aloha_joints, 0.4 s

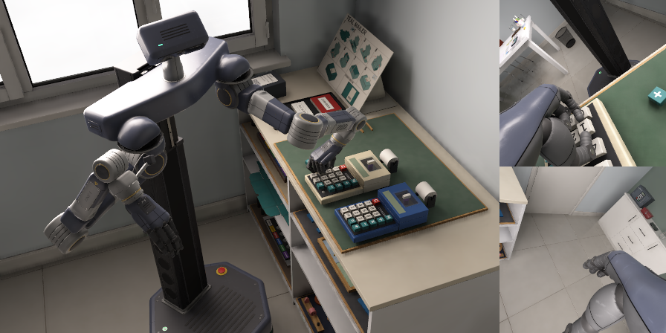R joints 104 69 -36 129 94 -109 15, 277 -365 319, 1 0 -100, 100 1 1, 96, tips 15 -12 123, 21 106 124, 4 106 125, -13 107 122, -28 104 102. L joints -4 82 112 84 -100 -101 155, 320 361 59, 0 0 -100, 57 82 0, 8, tips 18 -30 107, 18 -61 108, 7 -45 63, -11 -42 57, -22 -42 51. Torso joints 590. Base. Camera 1175 -1051 1406, -50 60 -62, 80 60 -7
[-0.074, 1.440, 1.954, 1.466, -1.747, -1.766, 2.700, 0.09, 0.018, -0.030, 0.107, 0.018, -0.061, 0.108, 0.007, -0.045, 0.063, -0.011, -0.042, 0.057, -0.022, -0.042, 0.051, 1.808, 1.199, -0.632, 2.258, 1.643, -1.898, 0.260, 1.00, 0.015, -0.012, 0.123, 0.021, 0.106, 0.124, 0.004, 0.106, 0.125, -0.013, 0.107, 0.122, -0.028, 0.104, 0.102, 0.590, 0.000, 0.000, 0.000]

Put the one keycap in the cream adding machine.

[-0.074, 1.422, 1.963, 1.452, -1.735, -1.754, 2.701, 0.00, 0.018, -0.037, 0.103, 0.020, -0.052, 0.104, 0.007, -0.045, 0.063, -0.011, -0.043, 0.056, -0.022, -0.042, 0.051, 1.808, 1.199, -0.632, 2.258, 1.642, -1.898, 0.260, 1.00, 0.015, -0.012, 0.123, 0.021, 0.106, 0.124, 0.004, 0.106, 0.125, -0.013, 0.107, 0.122, -0.028, 0.104, 0.102, 0.590, 0.000, 0.000, 0.000]
